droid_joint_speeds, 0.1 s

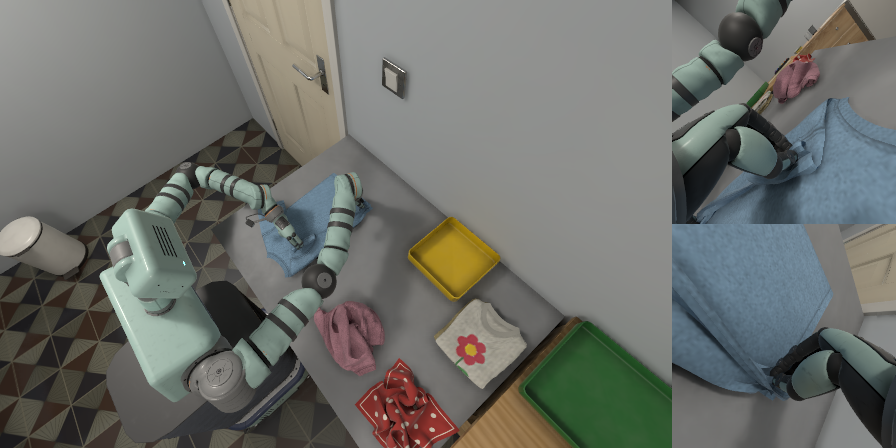R joints 98 13 -45 37 82 -88 -20, 720 -6 24, 26 -43 -87, 26 89 -36, 0, tips 11 39 102, 17 44 105, 3 45 104. L joints 67 62 -53 119 111 -43 -17, 455 31 26, 1 -39 -92, -9 92 -39, 0, tips 13 -37 102, 14 -49 105, 3 -45 103. Torso joints 122. Base. Camera 354 -458 983, 23 42 -88, 76 -64 -11

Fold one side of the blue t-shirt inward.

[-0.01, 0.00, 0.00, 0.04, 0.00, -0.02, 0.04, 1.00, -0.005, -0.046, 0.036, 0.001, 0.030, 0.021, -0.005, 0.015, 0.016, 0.00, 0.00, 0.00, 0.00, 0.00, 0.00, 0.00, 1.00, -0.008, 0.028, 0.032, 0.000, -0.017, 0.017, 0.000, -0.004, 0.013, 0.000, 0.000, 0.000, 0.00]
